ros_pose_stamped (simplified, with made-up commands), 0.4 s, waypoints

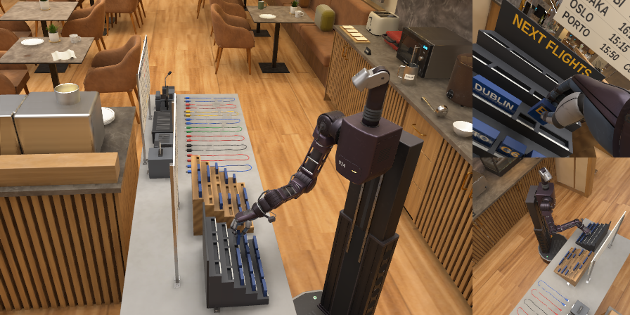R 496 -175 170, 28 1 -96, 84 -49 24, 8, tips 13 29 104, 20 50 105, 6 50 105, -9 35 47, -18 35 43. Base. Camera 1283 876 1379, -49 -68 -54, -82 56 4
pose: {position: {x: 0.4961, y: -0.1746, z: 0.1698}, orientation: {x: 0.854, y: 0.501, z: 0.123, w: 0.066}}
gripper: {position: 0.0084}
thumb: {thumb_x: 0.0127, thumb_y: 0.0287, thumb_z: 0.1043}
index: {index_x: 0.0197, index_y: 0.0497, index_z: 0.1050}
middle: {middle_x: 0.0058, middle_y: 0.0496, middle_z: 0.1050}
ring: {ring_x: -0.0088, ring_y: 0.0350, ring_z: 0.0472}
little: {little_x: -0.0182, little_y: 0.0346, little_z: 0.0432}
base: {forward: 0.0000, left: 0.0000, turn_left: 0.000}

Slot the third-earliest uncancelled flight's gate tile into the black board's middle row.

pose: {position: {x: 0.5027, y: -0.1661, z: 0.1523}, orientation: {x: 0.854, y: 0.502, z: 0.124, w: 0.064}}
gripper: {position: 0.0000}
thumb: {thumb_x: 0.0130, thumb_y: 0.0370, thumb_z: 0.1019}
index: {index_x: 0.0190, index_y: 0.0465, index_z: 0.1042}
middle: {middle_x: 0.0054, middle_y: 0.0454, middle_z: 0.1032}
ring: {ring_x: -0.0080, ring_y: 0.0343, ring_z: 0.0475}
little: {little_x: -0.0175, little_y: 0.0337, little_z: 0.0434}
base: {forward: 0.0000, left: 0.0005, turn_left: 0.000}
